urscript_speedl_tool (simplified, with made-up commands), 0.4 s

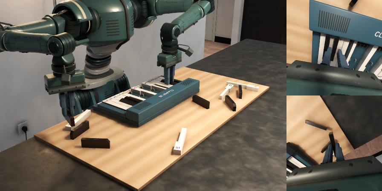R -235 469 971, 0 100 -1, -88 -1 -47, 11. L 106 523 1373, 0 100 0, -63 0 -78, 20. Base. Camera 587, 0 40 92, 100 1 0

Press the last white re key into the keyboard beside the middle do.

right: speedl(in_tool([-0.090, -0.254, -0.003, -0.02, -0.03, -0.33]), a=5)
right: rq_move(255)
left: speedl(in_tool([0.008, -0.006, -0.059, 0.00, 0.00, 0.00]), a=5)
left: rq_move(223)
set_base([0.000, 0.000, 0.000])
